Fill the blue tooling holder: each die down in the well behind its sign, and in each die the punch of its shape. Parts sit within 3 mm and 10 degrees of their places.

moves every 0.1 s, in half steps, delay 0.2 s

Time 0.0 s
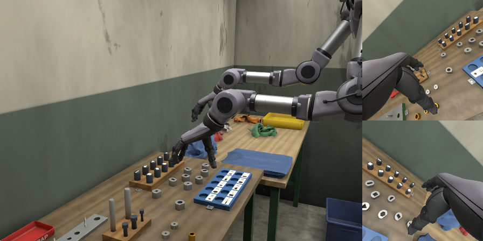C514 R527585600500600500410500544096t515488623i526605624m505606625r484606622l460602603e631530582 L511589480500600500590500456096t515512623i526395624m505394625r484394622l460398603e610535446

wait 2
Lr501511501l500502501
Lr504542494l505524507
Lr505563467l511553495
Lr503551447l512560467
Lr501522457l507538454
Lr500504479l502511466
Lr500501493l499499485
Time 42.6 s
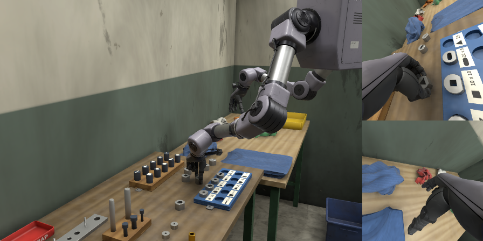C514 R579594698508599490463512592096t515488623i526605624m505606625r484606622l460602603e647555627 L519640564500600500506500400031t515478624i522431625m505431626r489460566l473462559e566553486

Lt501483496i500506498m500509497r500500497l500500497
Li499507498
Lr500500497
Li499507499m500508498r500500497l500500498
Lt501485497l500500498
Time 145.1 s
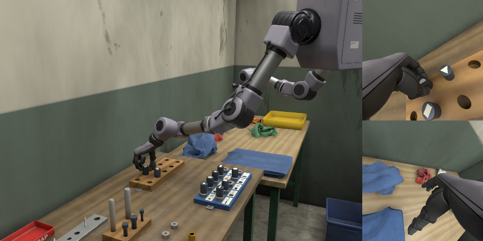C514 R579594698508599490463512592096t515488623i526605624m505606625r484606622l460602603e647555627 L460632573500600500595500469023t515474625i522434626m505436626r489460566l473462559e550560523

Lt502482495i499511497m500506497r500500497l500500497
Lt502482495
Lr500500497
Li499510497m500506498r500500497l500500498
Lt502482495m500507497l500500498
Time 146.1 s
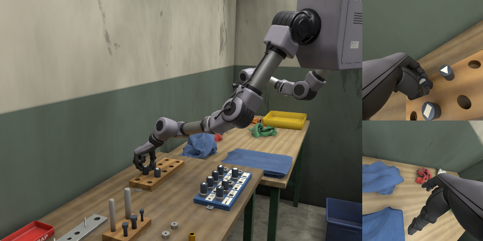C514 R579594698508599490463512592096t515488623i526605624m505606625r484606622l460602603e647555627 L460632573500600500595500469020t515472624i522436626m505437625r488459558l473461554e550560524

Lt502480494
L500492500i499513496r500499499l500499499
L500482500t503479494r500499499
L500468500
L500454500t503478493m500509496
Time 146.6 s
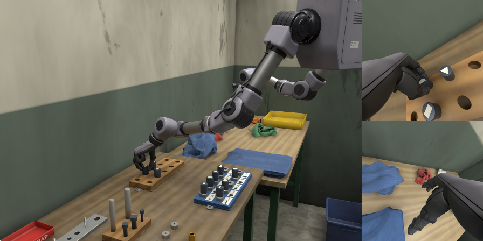C514 R580594698508599490463512592096t515488623i526605624m505606625r484606622l460602603e647555627 L460630573500600500595500469020t514472624i522436626m505437625r488458556l472460551e549560523

L511438496500502500500i499514495
L532424489
L565430479500504500500
L599450474
L620474468499504498500
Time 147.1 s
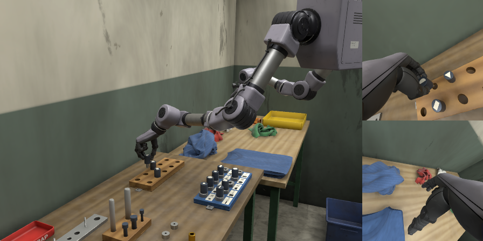C514 R579594698508599490463512592096t515488623i526605624m505606625r484606622l460602603e647555627 L467615571499600500595501468020t515472624i522436626m505437625r488457555l472460551e550556508

L628488465499506498500
L629494463501506497500
L627500463501506497500
L626502466500506500500
L628502465500506500500
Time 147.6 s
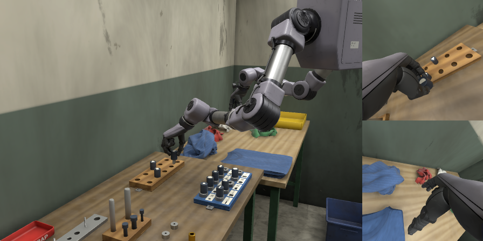C514 R579594698508599490463512592096t515488623i526605624m505606625r484606622l460602603e647555627 L498611562500600500593500464020t515472624i522436626m505437625r488457555l472460551e564551484

L630502465501506497500
L625500464501506497500
L623504465499506498500
L624514467499506498500
L608526470
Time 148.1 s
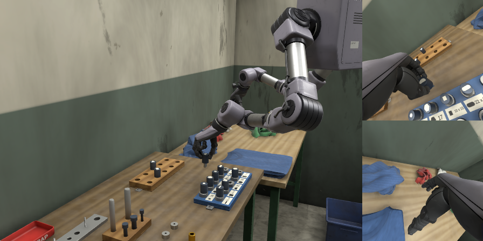C514 R579594698508599490463512592096t515488623i526605624m505606625r484606622l460602603e647555627 L531611553499600500591501459020t515472624i522436626m505437625r488457555l472460551e595548473

L583540477500504500500
L550544485
L521540495
L504528499
hold
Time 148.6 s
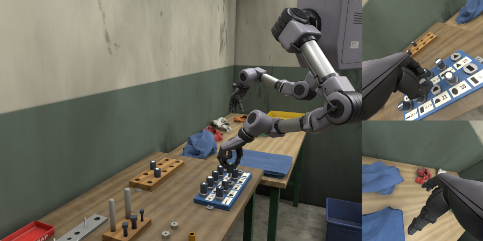C514 R580594698508599490463512592096t515488623i526605624m505606625r484606622l460602603e647555627 L549620547499600500590500456020t515472624i522436626m505437625r488457555l472460551e620546477

hold
hold
L499504498502508499500
L499512498503512497500
L499518498503510497500
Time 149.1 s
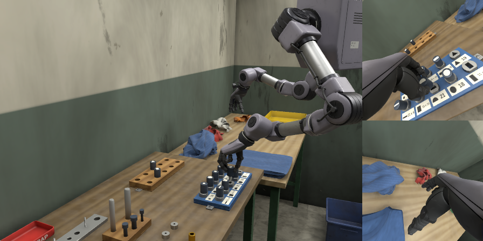C514 R580594698508599490463512592096t515488623i526605624m505606625r484606622l460602603e647555627 L549623547500600501588500453020t515472624i522436626m505437625r488457555l472460551e619546477

L500518500
hold
hold
L500500500
L500500500
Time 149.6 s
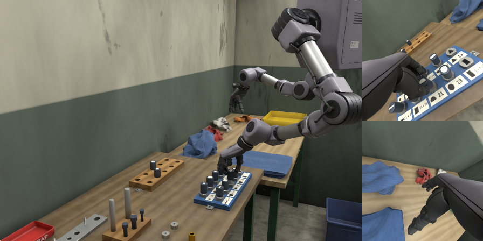C514 R579594698508599490463512592096t515488623i526605624m505606625r484606622l460602603e647555627 L549626547501600502587500451020t515472624i522436626m505437625r488457555l472460551e617546476

L500502500t502483495i499510497m500507497
L500514500t501494499i500503499m500502499
L500524500t500501500i500499500m500499500
L500518500
L498502501t500501500m500499500
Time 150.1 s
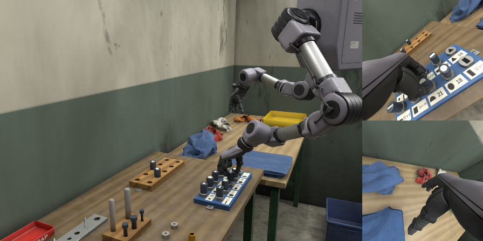C514 R579594698508599490463512592096t515488623i526605624m505606625r484606622l460602603e647555627 L549629547501600502587500451022t515473625i522435626m505436625r488457555l472460551e617547477

L500490500i500499500
L500476500t500502500i500497500m500497500
L492454503t500506500i501492500m500494500r500501503l500501502
L480442509t500508500i501491500m500490500r500501505l501502505
L442454527498502501500i501493499r500501506l501502506
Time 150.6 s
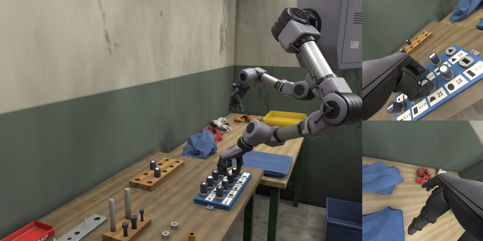C514 R580594698508599490463512592096t515488623i526605624m505606625r484606622l460602603e647555627 L549625548501600502587500451029t514477625i522431626m505433625r488458556l472460551e616546475

L406478546t501502499r500501506l500501505
L384492556499504503500t501500500r500501505l500500503
L384498556r500501504l500500502
L381500555500502500500
L380498557500502500500
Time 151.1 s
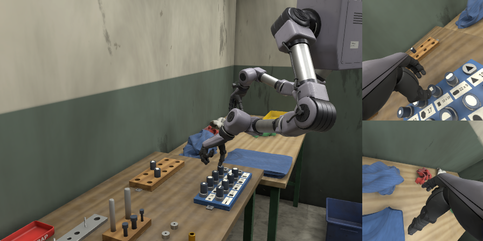C514 R580594698508599490463512592096t515488623i526605624m505606625r484606622l460602603e647555627 L524619560501600501586500449042t515482625i523424625m505425625r489460565l473462559e591553478

L380498557498504501500
L382500557499504503500
L386500555499504503500
L386498555
L388498555
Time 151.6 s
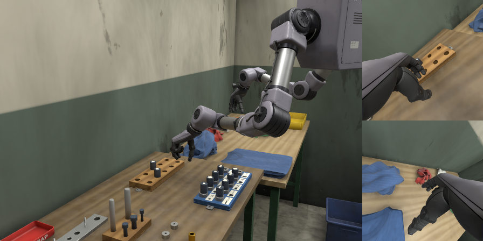C514 R579594698508599490463512592096t515488623i526605624m505606625r484606622l460602603e647555627 L496619573501600500584500446042t515482625i523424625m505425625r489460566l473462559e566559496

L388500555501502502500
L400506548
L422512538499502503500
L453522523
L481526511
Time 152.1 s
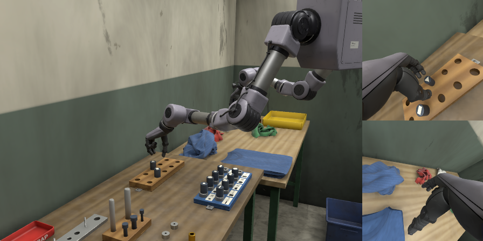C514 R579594698508599490463512592096t515488623i526605624m505606625r484606622l460602603e647555627 L470619586500600500583500445042t515482625i523424625m505425625r489460566l473462559e551560520

L496520501
hold
hold
hold
hold
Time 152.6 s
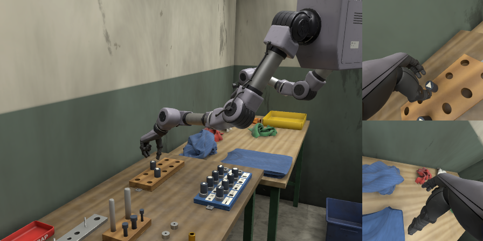C514 R579594698508599490463512592096t515488623i526605624m505606625r484606622l460602603e647555627 L467623587500600500583500445042t515482625i523424625m505425625r489460566l473462559e551560524

hold
hold
L502500499
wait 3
L501520502t500498500i500501500m500502500
L501540502t500494500i500504500m500505500
